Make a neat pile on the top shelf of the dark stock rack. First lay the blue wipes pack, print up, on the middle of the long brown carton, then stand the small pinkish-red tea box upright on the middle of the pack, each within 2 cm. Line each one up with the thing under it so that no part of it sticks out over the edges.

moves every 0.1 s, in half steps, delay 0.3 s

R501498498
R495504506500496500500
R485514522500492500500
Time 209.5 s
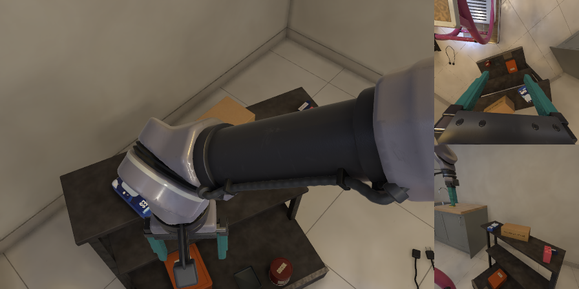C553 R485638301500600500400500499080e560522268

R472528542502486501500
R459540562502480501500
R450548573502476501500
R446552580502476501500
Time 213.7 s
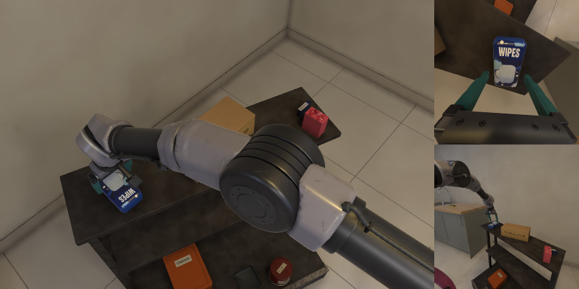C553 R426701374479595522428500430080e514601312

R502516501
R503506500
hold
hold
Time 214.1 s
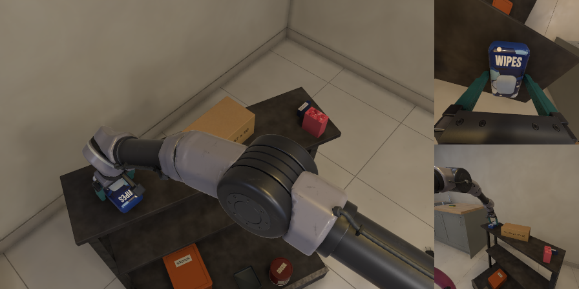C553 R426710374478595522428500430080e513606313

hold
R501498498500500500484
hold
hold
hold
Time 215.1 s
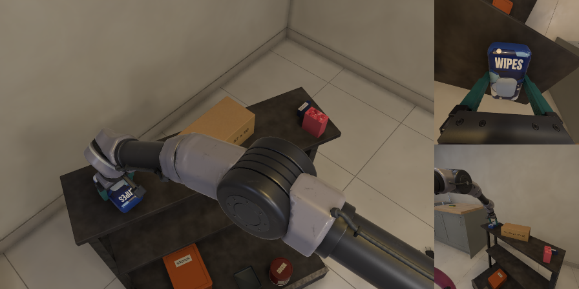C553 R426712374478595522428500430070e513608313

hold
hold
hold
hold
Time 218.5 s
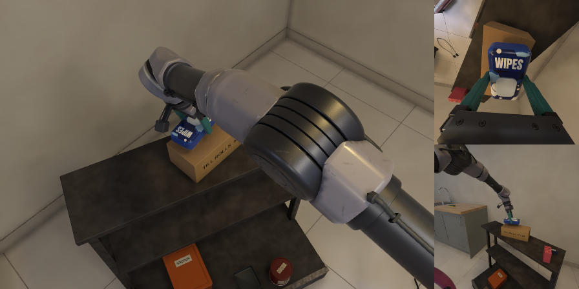C553 R482684405518595525419500558069e522585316

R518508509
R507502501
hold
R501494498500500500500
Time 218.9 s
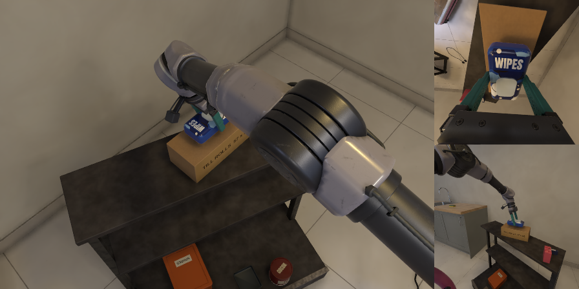C553 R490686410521595522428500570069e524587319

hold
R501496498
R501498498
R501506496
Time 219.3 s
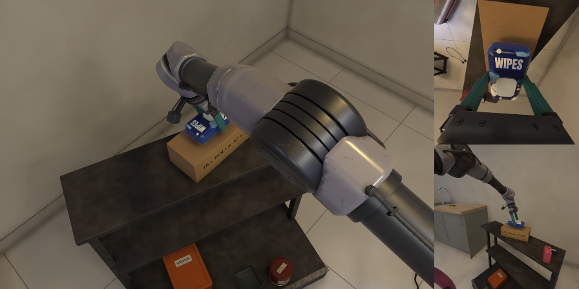C553 R491686410521595522429500570069e524587320

R501514496
R501516496
R501510498
R501504498
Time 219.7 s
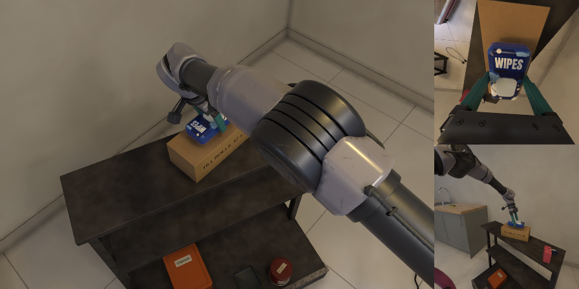C553 R491688410521595522429500570069e524588320

hold
hold
hold
hold
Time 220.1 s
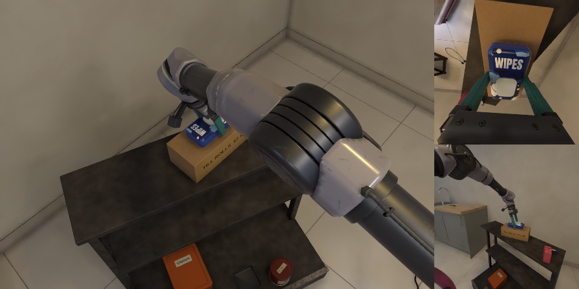C553 R491690410521595522428500570069e524590320

R502498497500500500511
hold
hold
R501498498
hold
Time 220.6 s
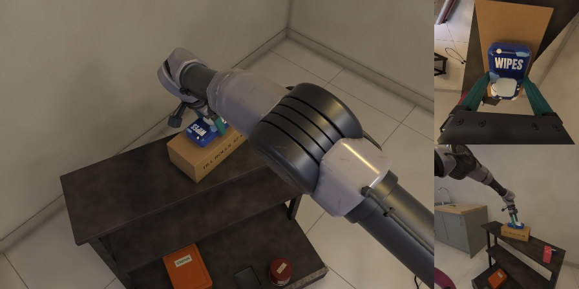C553 R491690410521595522428500570069e524589320

hold
hold
R501478498
R501458498
R506440499500496500500
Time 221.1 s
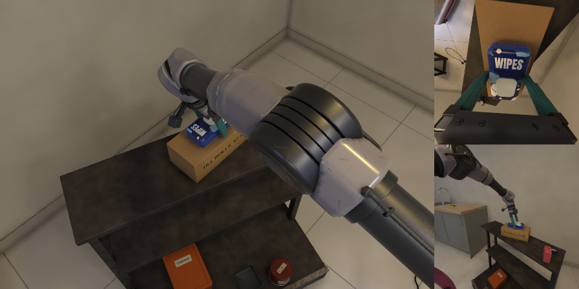C553 R491690410521595522428500570080e524590320

R514440501498492499500
R533446503496482499500
R548462507493472499500
R559476509492466501500
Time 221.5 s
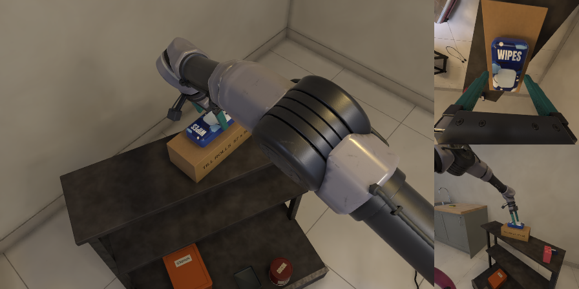C553 R492682410521595522427500569080e525586319

R562486509492464501478
R564490510493464499500
R564494510493462499500
R564498510492462501500
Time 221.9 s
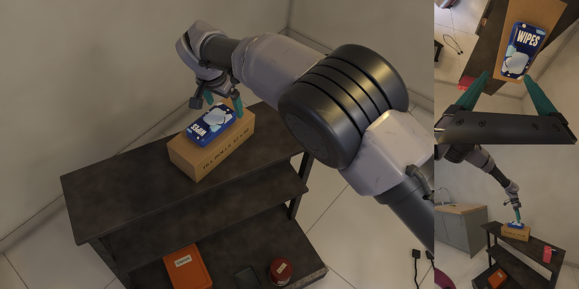C553 R501676412517596521415503553080e532575320

R564500510490464500500
R564502510490464500500
R562502509493464499500
R565504508493464499500
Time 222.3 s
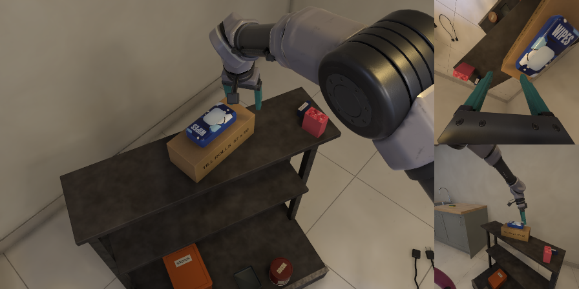C553 R514675414511597520404505528058e542567324

R563506507492462501500
R564506510492462501500
R564506510492462501500
R562506509491464498500
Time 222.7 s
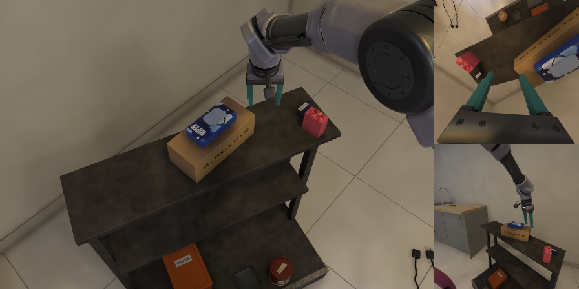C553 R527677416507598516400507502058e554563329

R565508508491464498500
R562510509492464501500
R562512509492464501500
R562514509492462501500
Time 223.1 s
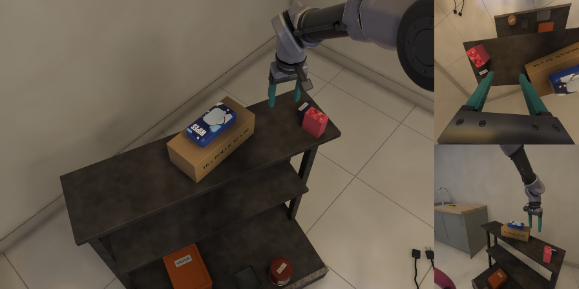C553 R540679419504599512403506475058e566562334

R561516507493462499500
R562520509493464499500
R555526505490464500500
R547532505493470499500
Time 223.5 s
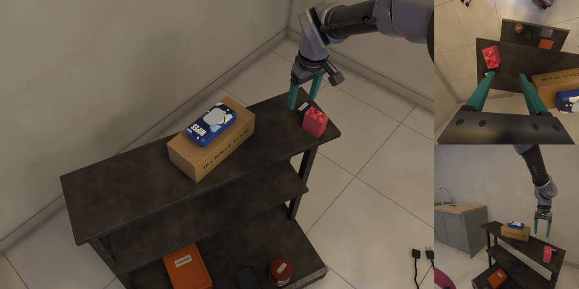C553 R553682421500600506413503450058e578564339

R536534503494476501500
R522528502497486500500
R512520502
R501508498
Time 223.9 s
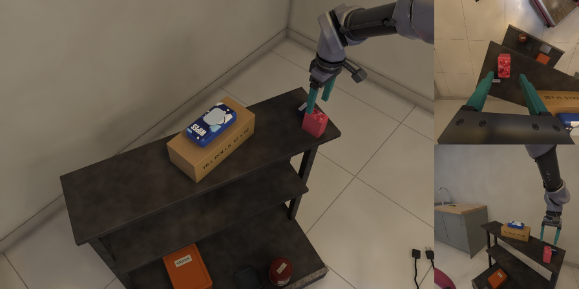C553 R564688422500600501427501432058e587569344

hold
hold
hold
hold
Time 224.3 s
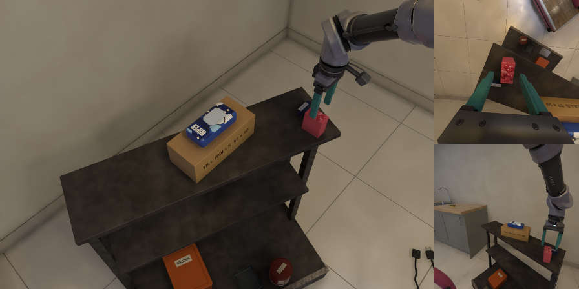C553 R566692423500600500430500429058e589573346

hold
R497498498
R495498496
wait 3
R498512499
R497530498
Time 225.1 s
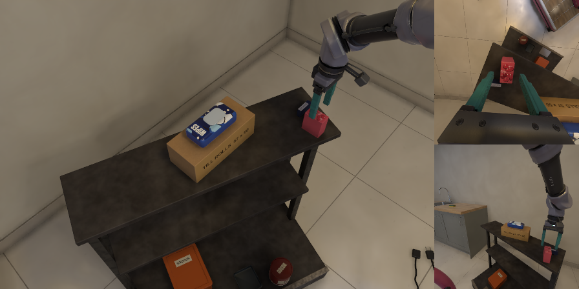C553 R566692423500600500430500429058e589573346

R497546498
R497548498
R498540499
R500526497
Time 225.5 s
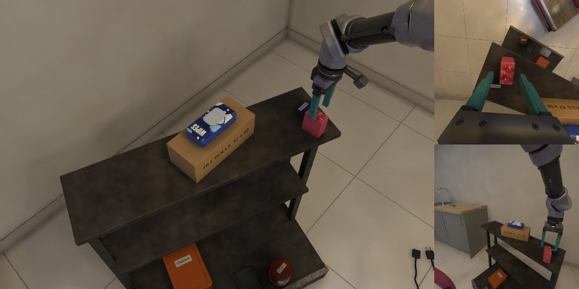C553 R565695423500600499430500429058e588575347

R501510498
hold
hold
hold
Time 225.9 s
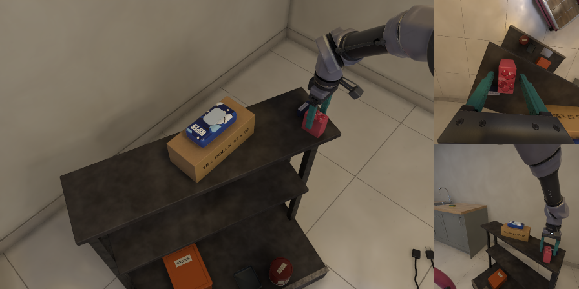C553 R565704423500600500430500429058e588580350

hold
hold
hold
hold
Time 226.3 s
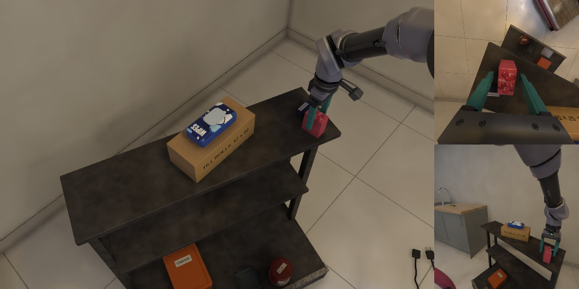C553 R565704423500600500430500429058e588580350

R501498498500500500472
hold
hold
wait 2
R498496499501500498494
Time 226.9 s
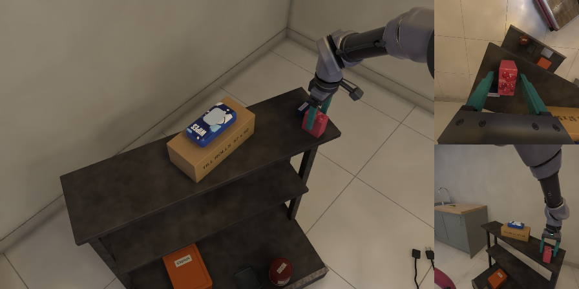C553 R565705423500600499430500429049e588580350

hold
hold
hold
hold
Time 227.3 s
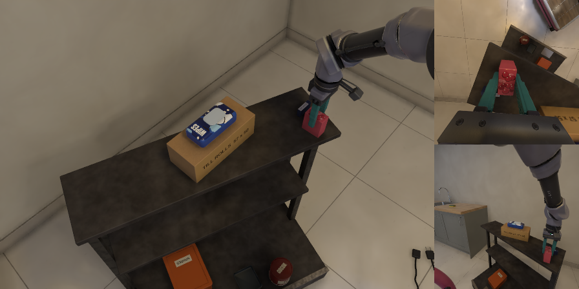C553 R565704423500600500430500429032e588580350

R500478497
R500458497
R500436497
R500426497500504500500
R498420499499514502500
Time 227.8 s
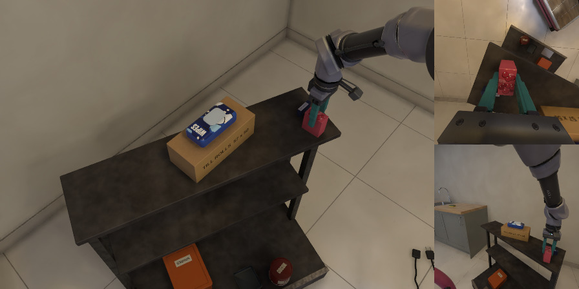C553 R565703423501600500430500429032e588580349

R496422499499526502500
R485426496500534500500
R473430492500536500500
R458440489498538499500
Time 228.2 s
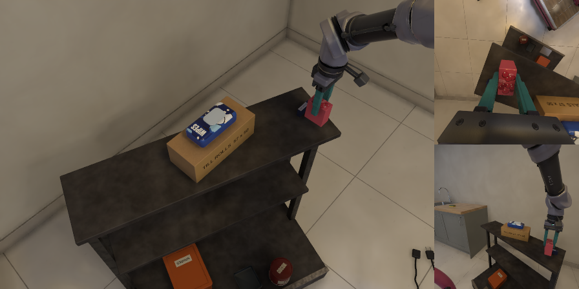C553 R565690423500600500427500432032e588571345

R446448488500538500500
R436460484500538500500
R434466486500538500500
R430474485500538500500
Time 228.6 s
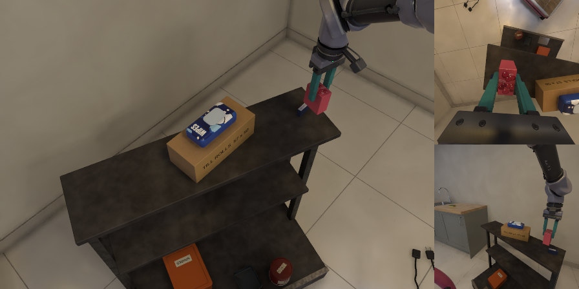C553 R560676422500600500412500452032e584564341

R428478484500538500500
R428482484500538500500
R427486483500538500500
R427490483500536500500
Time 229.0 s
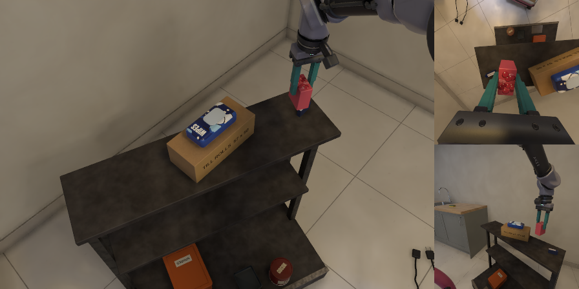C553 R547669419500600500403500477032e575562337

R426490484500538500500
R426492484500538500500
R426492484500538500500
R428494484500538500500
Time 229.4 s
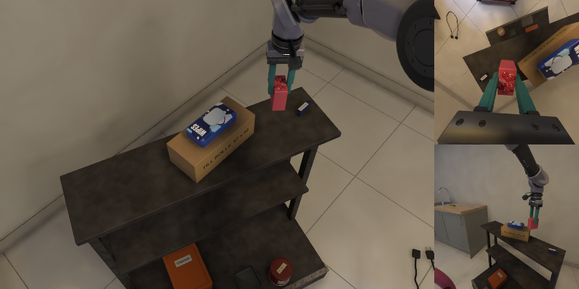C553 R532667416500600500400500504032e565563334

R428496484502538501500
R427496483502536501500
R428496484500536500500
R426498484500538500500
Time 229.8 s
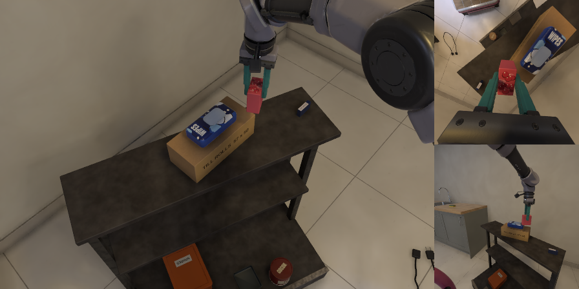C553 R517666414500600499405500531032e555566332

R430500485500538500500
R436506484500532500500
R446508488500524500500
R463510491502514501500
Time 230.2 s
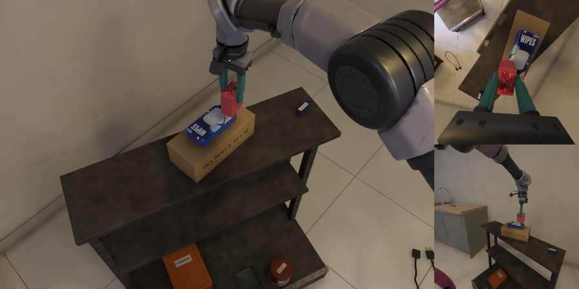C553 R502666411500600500416500555032e546572330

R479508494
R494504498
hold
hold
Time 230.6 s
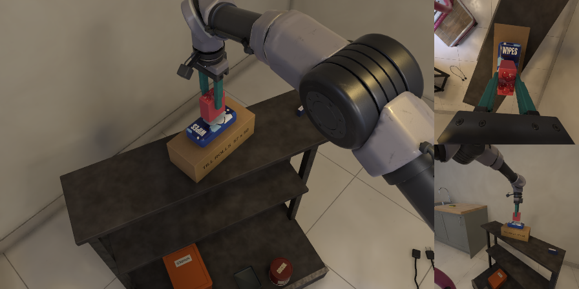C553 R491668409500600500428500569032e539578328

R502496497
R502498497
R501506498
R501516498
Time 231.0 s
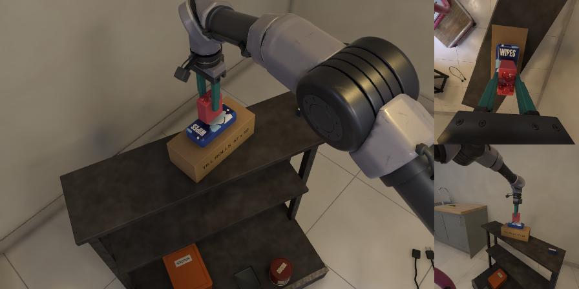C553 R490669409500600500428500569032e538579328

R501516498
R501512498
R501504498
hold
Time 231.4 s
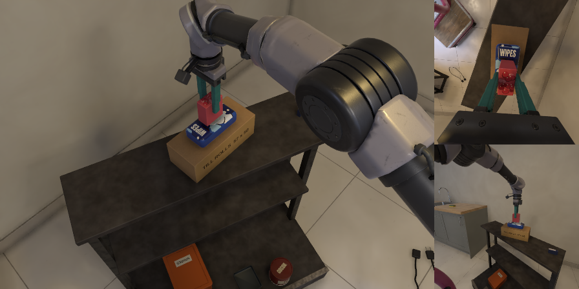C553 R490671409500600500428500569032e538579329

hold
hold
R500498497500500500526
hold
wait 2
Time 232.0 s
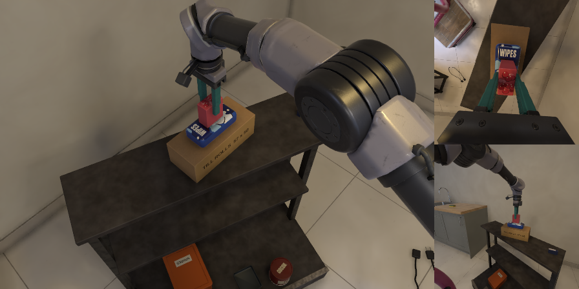C553 R490673409500600500428500569032e538580329

R502494497
R502478497
R501458498
R502432497
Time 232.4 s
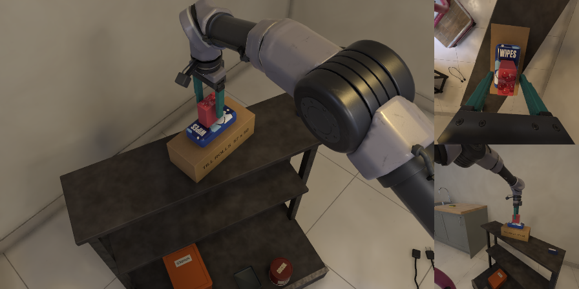C553 R490673409500600500428500569058e538580329

R507414491
R518406474
R529414457
R533430449
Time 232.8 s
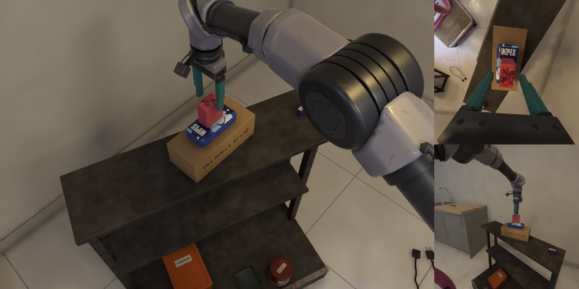C553 R490663408499600500428500569058e539577328

R531450451
R524470463
R517480475
R510492487
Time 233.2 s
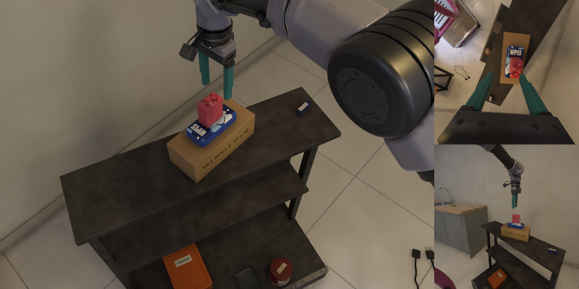C553 R495648400499600500428499569058e543561320

hold
hold
hold
hold
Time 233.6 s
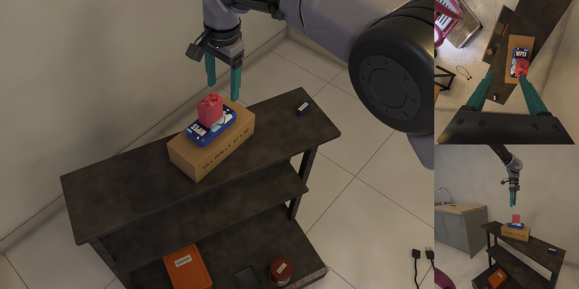C553 R498645396499600500428499569058e546554315

hold
hold
hold
hold
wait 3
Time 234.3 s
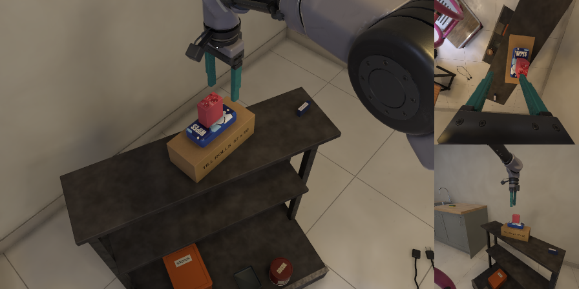C553 R498645396500600500428500569058e546554316

hold
hold
hold
hold
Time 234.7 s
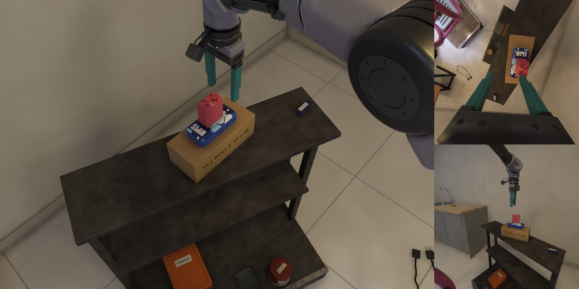C553 R498645396500600500428500569058e546554315

hold
hold
hold
hold
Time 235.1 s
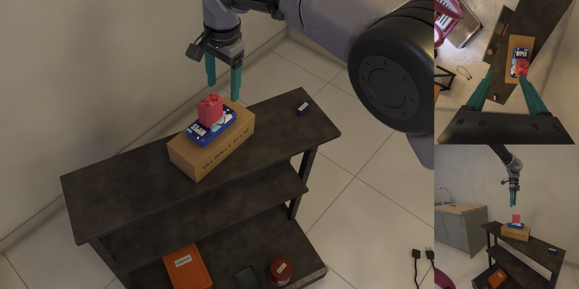C553 R498645396500600500428500569058e546554315

done
